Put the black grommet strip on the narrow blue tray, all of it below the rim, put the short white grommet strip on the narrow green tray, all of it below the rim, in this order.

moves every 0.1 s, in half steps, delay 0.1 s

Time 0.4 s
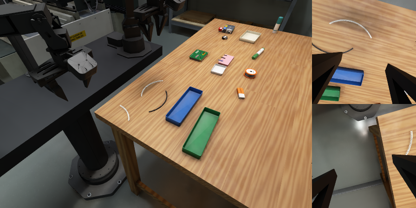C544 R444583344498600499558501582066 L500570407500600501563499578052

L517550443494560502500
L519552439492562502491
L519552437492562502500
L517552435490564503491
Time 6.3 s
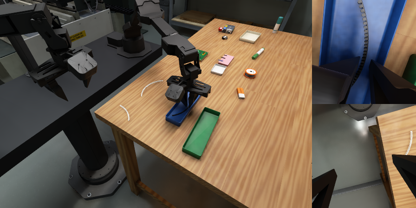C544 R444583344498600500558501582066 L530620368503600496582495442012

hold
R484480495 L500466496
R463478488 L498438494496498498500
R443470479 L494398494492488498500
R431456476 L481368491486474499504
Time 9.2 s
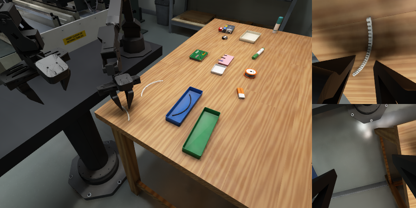C544 R430581339497600499558502582066 L473620365512595471588504548023

L504478498
L504476498498498500477
hold
hold
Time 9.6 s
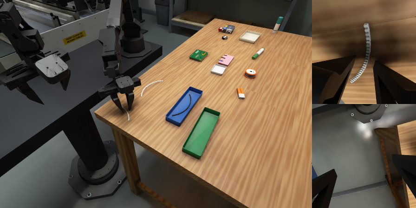C544 R430581339497600499558502582066 L473621365512595471588504548022

hold
hold
hold
hold
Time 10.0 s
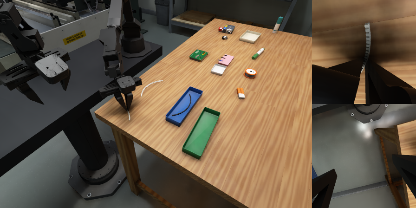C544 R430581339497600499558502582066 L474622366512595472587503549003

L497452490
L503426490494502498500
L517390483494512494500
L539362474489524491500
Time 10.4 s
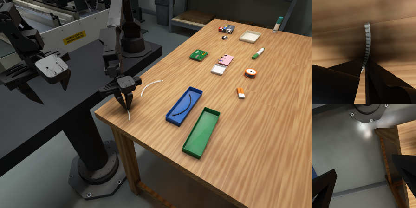C544 R430581339497600499558502582066 L474621366512596474587502549003

L576370466487534487500
L610398460485540485500
L636430459487544483500
L646448458487546481500
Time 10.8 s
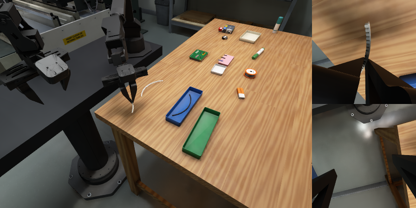C544 R430581339497600499558502582066 L485607362513595470596496528003

L644464458489546481500
L638474457489546481500
L634476457489546481500
L634476455489548479500
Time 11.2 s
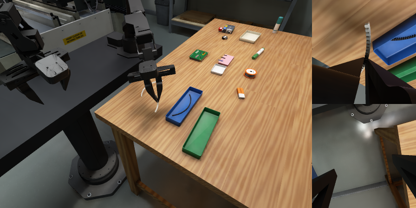C544 R430581339497600499558502582066 L505604358514592464599487503003

L636478457489548479500
L636480459491546480500
L628486465491544482500
L617492470491540482500
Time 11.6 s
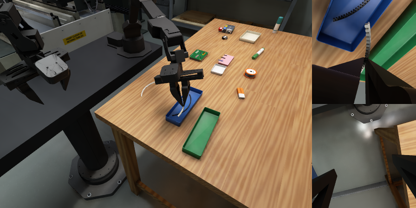C544 R430581339497600499558502582066 L526604352513590458594475475003

L593496475491532486500
L565496479493522488500
L535492484494514494500
hold
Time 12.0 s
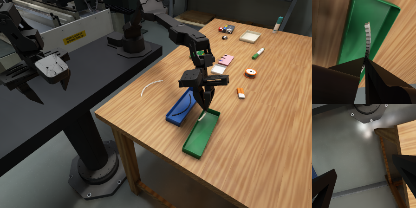C544 R430581339497600499558502582066 L544607349511588454584467457003

L503478490
hold
hold
L503494490492500494500
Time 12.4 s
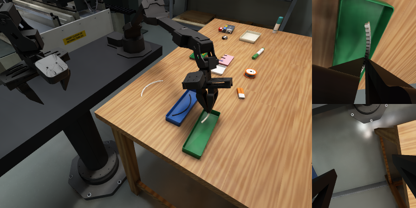C544 R430581339497600499558502582066 L544608348510588454583467455003

L505512486490500493500
L505530484489502491500
L501530482
L499526486
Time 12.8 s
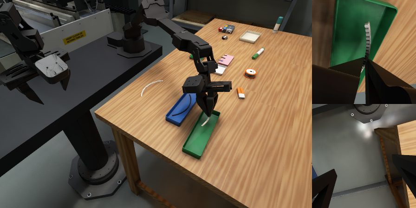C544 R430581339497600499558502582066 L545612347512587451582464456003

L497524490496500496510
L500512494496500498509
hold
hold
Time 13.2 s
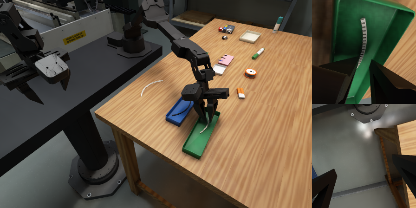C544 R430581339497600499558502582066 L545618346513586450581462456012

hold
hold
L500462496
L500436496
L502392498
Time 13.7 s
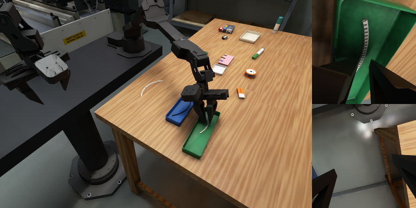C544 R430581339497600499558502582066 L545618346513586451581463456012

L502350498494500496531
L495322514
L486308533490500495539
L476306545
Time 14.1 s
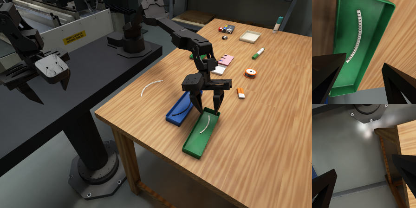C544 R430581339497600499558502582066 L544603349511587453582465455066

L473330556
L475368551
L480396541
L487422527
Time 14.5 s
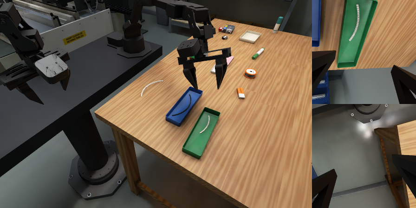C544 R430581339497600499558502582066 L540585356512586451581463455066

L495440516
hold
hold
hold
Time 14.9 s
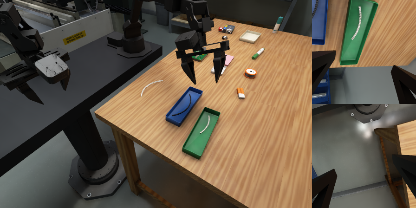C544 R430581339497600499558502582066 L539584357512586451581463455066

L500452506
hold
hold
hold
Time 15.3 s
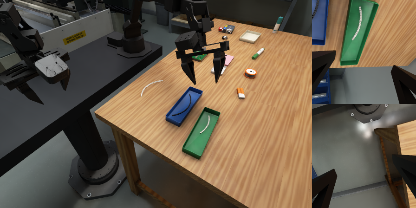C544 R430581339497600499558502582066 L539584357512587451581464455066

hold
hold
hold
hold
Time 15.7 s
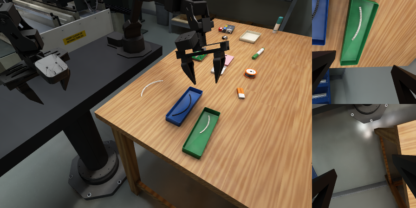C544 R430581339497600499558502582066 L539584357512587451581464455066

done
